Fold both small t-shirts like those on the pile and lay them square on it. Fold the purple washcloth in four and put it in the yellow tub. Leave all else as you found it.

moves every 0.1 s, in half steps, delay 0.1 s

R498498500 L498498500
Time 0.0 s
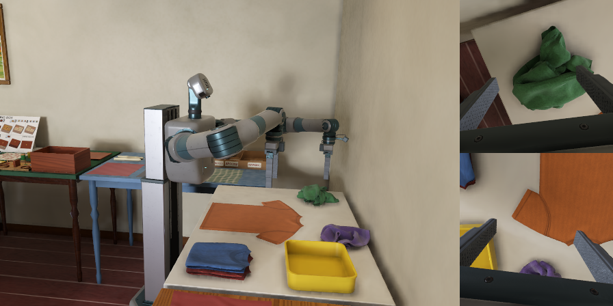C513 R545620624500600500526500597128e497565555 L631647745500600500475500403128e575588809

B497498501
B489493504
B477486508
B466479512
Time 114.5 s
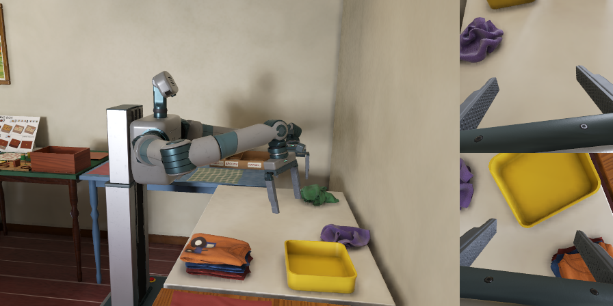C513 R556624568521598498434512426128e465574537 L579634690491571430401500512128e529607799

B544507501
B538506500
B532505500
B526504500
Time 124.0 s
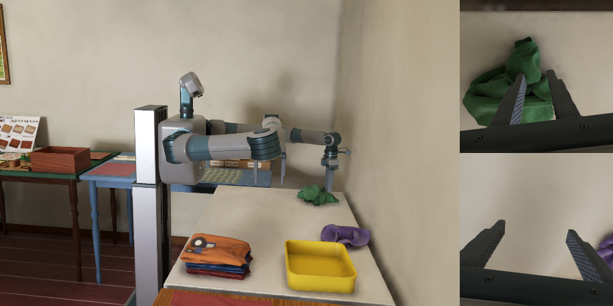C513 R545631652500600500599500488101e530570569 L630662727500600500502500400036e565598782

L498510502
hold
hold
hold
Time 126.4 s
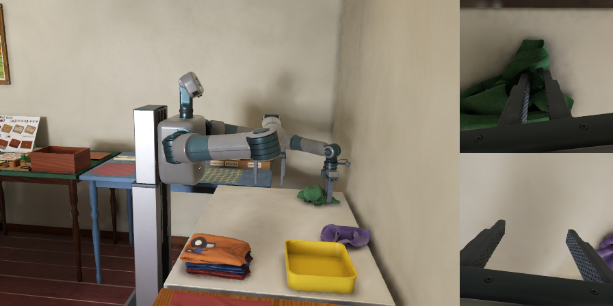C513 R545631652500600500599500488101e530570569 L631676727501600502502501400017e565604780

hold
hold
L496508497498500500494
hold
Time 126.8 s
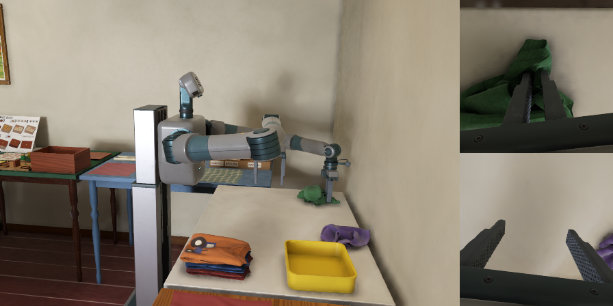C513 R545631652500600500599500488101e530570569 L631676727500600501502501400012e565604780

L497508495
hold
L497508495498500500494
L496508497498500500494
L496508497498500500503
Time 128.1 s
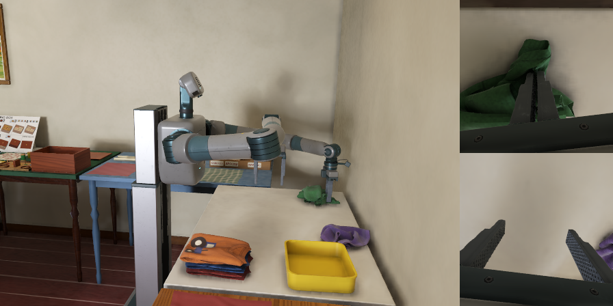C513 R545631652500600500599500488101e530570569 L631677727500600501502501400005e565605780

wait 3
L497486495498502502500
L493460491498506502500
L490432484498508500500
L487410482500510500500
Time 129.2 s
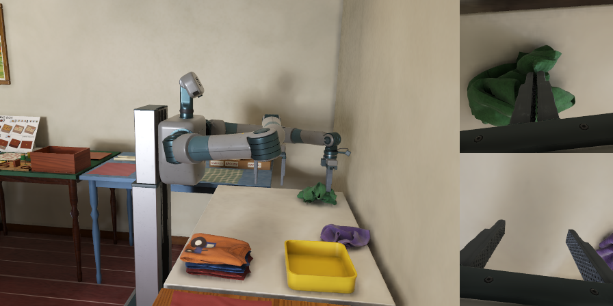C513 R545631652500600500599500488101e530570569 L628659723500600500495500400005e565596781

L473412478500508500500
L477428482500508502500
L485454490
hold
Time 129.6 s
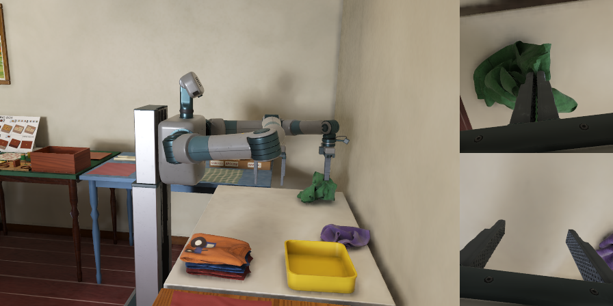C513 R545631652500600500599500488101e530570569 L624643719501600500490500401005e566588780

L496494499
hold
hold
hold
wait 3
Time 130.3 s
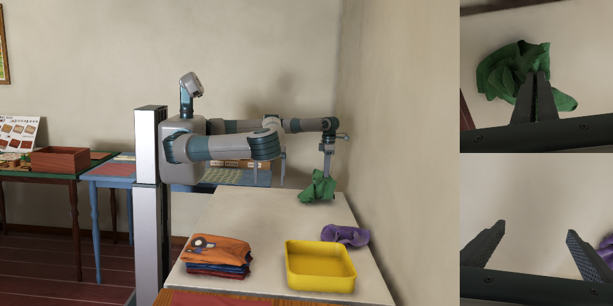C513 R545631652500600500599500488101e530570569 L624641718500600500488500401005e566586780

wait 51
L496478497500500498500
L493458493501500496500
L488434488499500492500
L478424482499500492500
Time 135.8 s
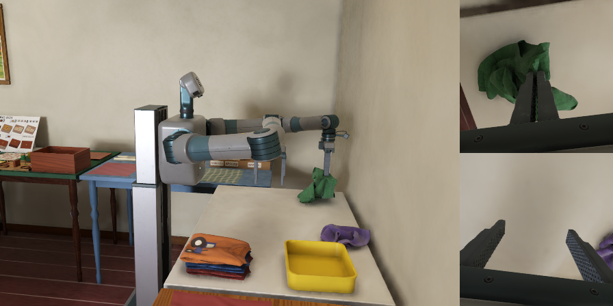C513 R545631652500600500599500488101e530570569 L623637717501600500489500401005e566585780

L469418479499500492500
L459416475499500492500e496454499
L450414472499502492500e491440505
L440416470498502489500e489430508
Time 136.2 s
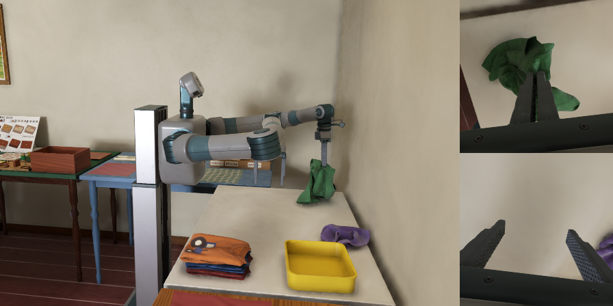C513 R545631652500600500599500488101e530570569 L618623714507600500489500401005e565579781

L434418467498500489500e487434508
L430422467498500489500e485434506
L429428464499500492500e484432499
L429434464499500492500e485436496
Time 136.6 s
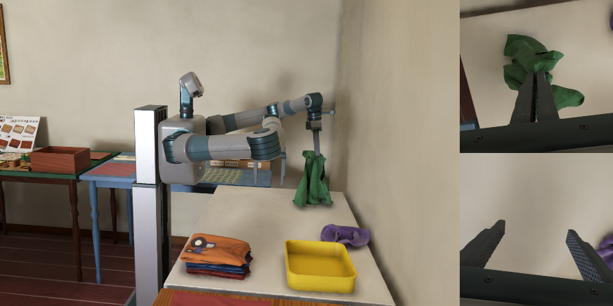C513 R545631652500600500599500488101e530570569 L607610708514599499488500401005e563567783

L431440465499500492500
L435446465499500494500
L442454471499500494500
L451462474499500496500
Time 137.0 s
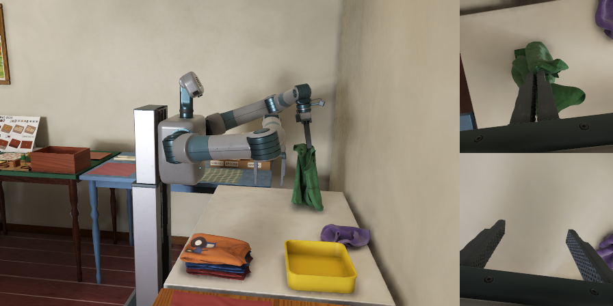C513 R545631652500600500599500488101e530570569 L596600702519598498488500401005e560556782

L468476485
hold
hold
L498498500
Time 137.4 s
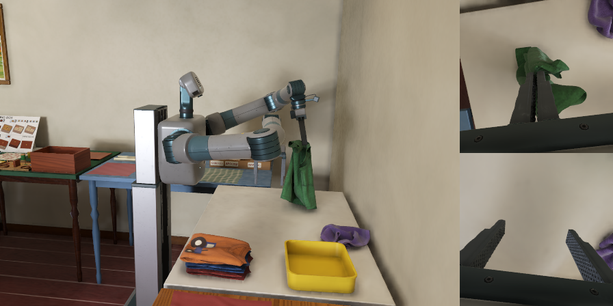C513 R545631652500600500599500488101e530570569 L591596699521598498489500401005e559553780

hold
hold
hold
hold
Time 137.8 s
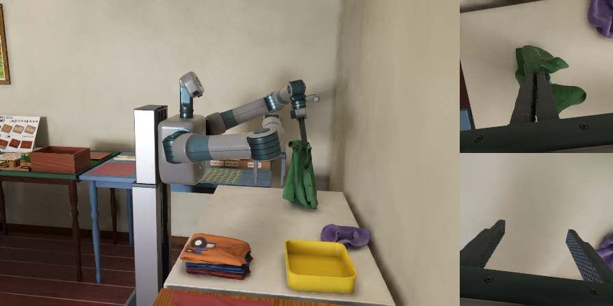C513 R545631652500600500599500488101e530570569 L591596699520598498489500401005e559553780

hold
hold
hold
hold
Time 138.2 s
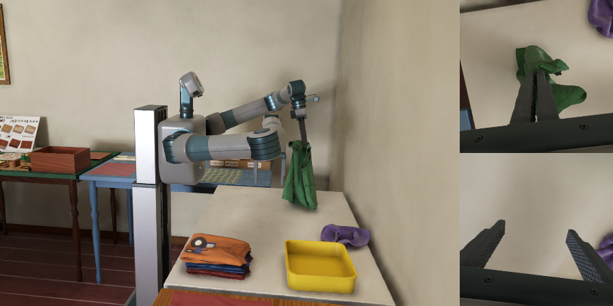C513 R545631652500600500599500488101e530570569 L591596699520598498488500401005e559553780

hold
hold
hold
hold
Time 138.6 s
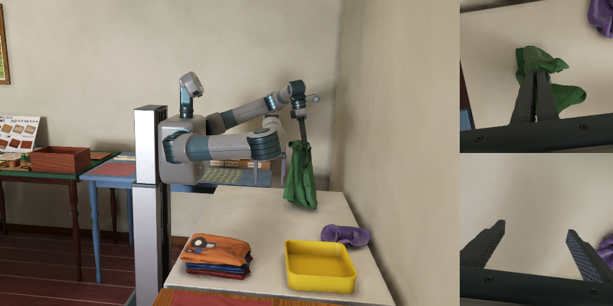C513 R545631652500600500599500488101e530570569 L591596699520598498488500401005e559553780

hold
hold
R498492500e498492498 L498492502
R498482500e498482500 L498482502e500486500
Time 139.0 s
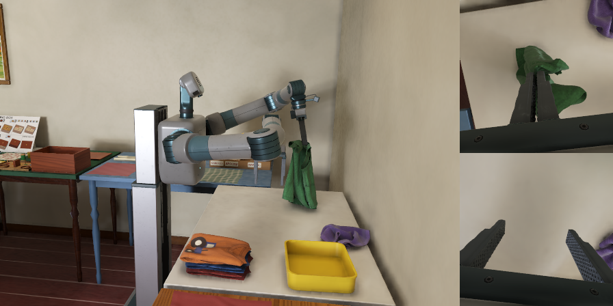C513 R545631652500600500599500488101e530570569 L591596699520598498488500401005e559553780

R498470500e500470500 L498468502e500472500
R498458502e502462500 L496458501e500462500
R498448502e502454500 L496448501e502454498
R498438502e500446500 L498438500e500448498
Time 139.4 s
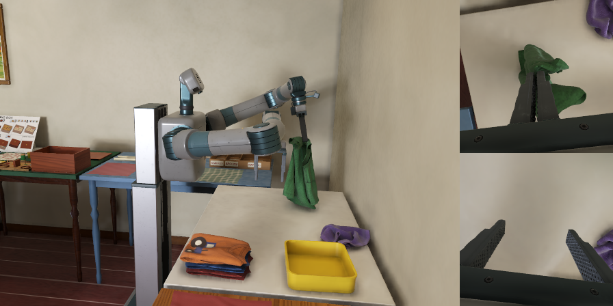C513 R545626652500600500599500488101e530565569 L591591699520598498488500401005e559549780

R498434502e500444500 L498434500e501446496
R498438502e500448500 L498438500e501448496
R498444500e502452500 L498444502e500450498
R498448500e500452500 L498446502e502452498
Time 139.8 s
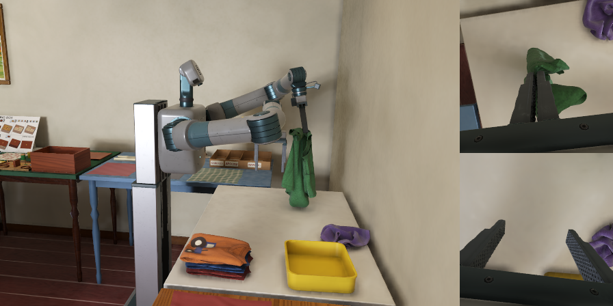C513 R545615652500600500599500488101e530555569 L591580699520598498488500401005e559539780

R498448500e500450500 L498446502e502450498
R498448502e502452500 L498446500e502452498
R498446502e502452500 L498446500e502450498
R498444502e502450500 L498444500e502450498
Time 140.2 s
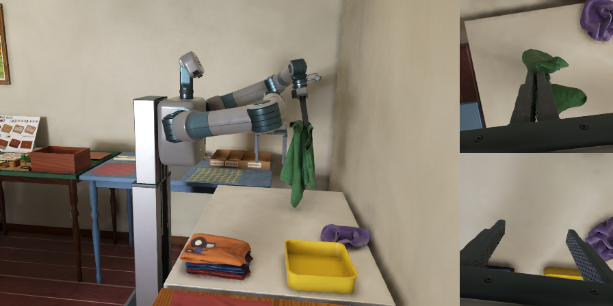C513 R545606652500600500599500488101e530546569 L591571699520598498488500401005e559530780

R498444500e500448500 L498442502e502448498
R498444500e500448500 L496442501e500448498
R498446502e500452500 L496446501e500452498
R498452502e502456500 L496452501e502456498
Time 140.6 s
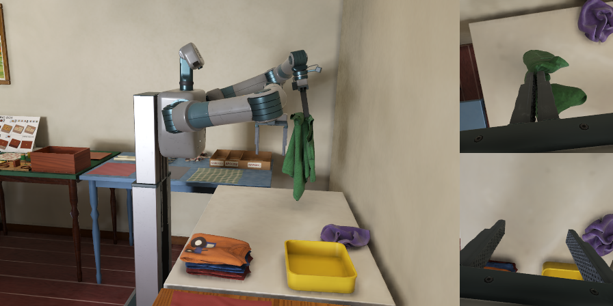C513 R545597652500600500599500488101e530537569 L591562699520598498488500401005e559521780

R498448502e502454500 L498450500e502454498
R498448500e502452500 L498448500e502452498
R498446500e500450500 L498446500e502450498
R496448501e500450500 L496446501e502450498
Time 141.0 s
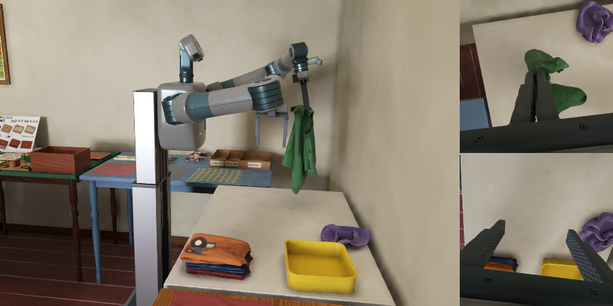C513 R545588652500600500599500488101e530528569 L591553699520598498488500401005e559512780

R496448501e502452500 L496446501e502450500
R498444502e502450500 L498444502e502450498
R498442502e500448500 L498442502e502448498
R498446502e500450500 L498446502e502450498
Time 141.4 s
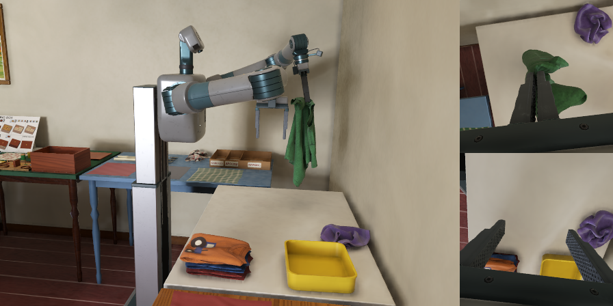C513 R545579652500600500599500488101e530519569 L591544699520598498488500401005e559503780

R498454502e502456500 L496454501e502454500
R498466500e502466498 L496466501e504464501
R498478500 L498478500
hold
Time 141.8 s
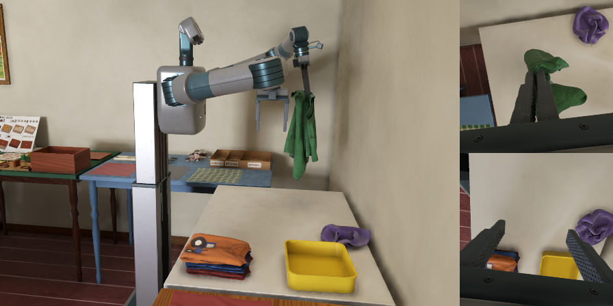C513 R545572652500600500599500488101e530511569 L591537699520598498488500401005e559494781

hold
hold
hold
hold
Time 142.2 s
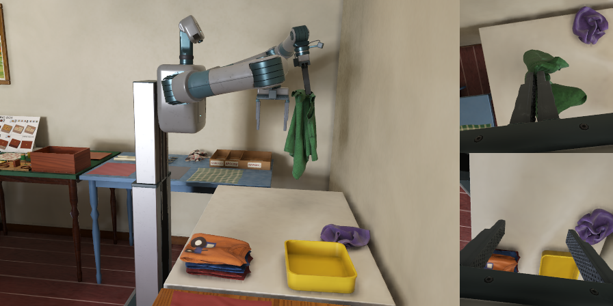C513 R545571652500600500599500488101e530509569 L591536699520598498489500401005e559493780

hold
hold
R498498502
hold
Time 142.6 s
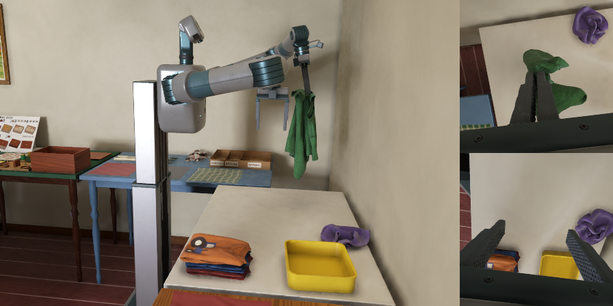C513 R545571652500600500599500488101e530509569 L591536699520598498488500401005e559493780

hold
hold
hold
hold
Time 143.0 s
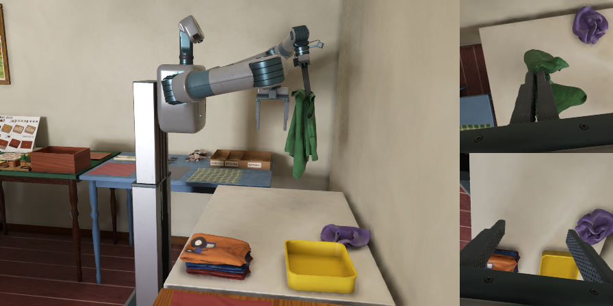C513 R545571652500600500599500488101e530509569 L591536699520598498488500401005e559493780

hold
hold
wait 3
R503498494508500499497
R512498490517500497500
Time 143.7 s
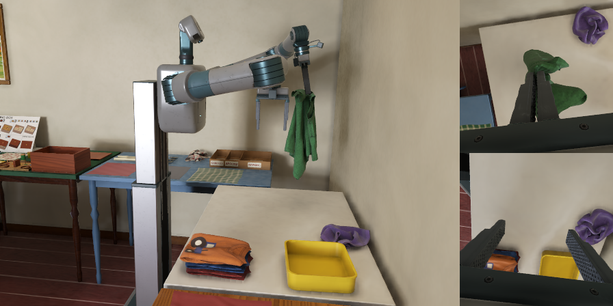C513 R545571652500600500599500488099e530509569 L591536699520598498488500401005e559493780

R519500483527500496500
R525502484531500497496
R529504484533500497500
R534504489535500495497
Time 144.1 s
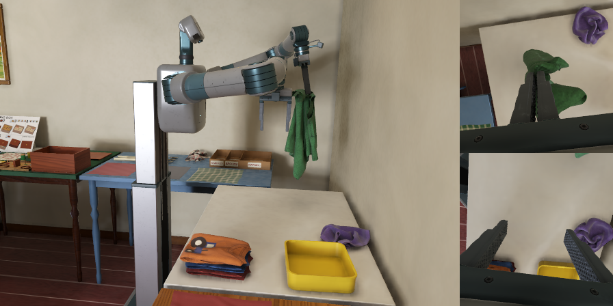C513 R549571649502599515599500488094e524515560 L591536699520598498488500401005e559493780

R538504492537500496500 L497498504
R541506494539500494497
R545506495541500494500
R547506497541500494497
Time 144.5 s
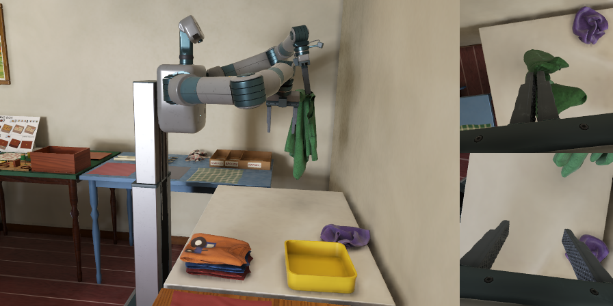C513 R556573647504593536599500488088e515524551 L591536699520598498488500401005e559493780

R549506500541500494500
R548506502543500495497e461554476
R550508506543500495500e467552481
R549506508544502493497
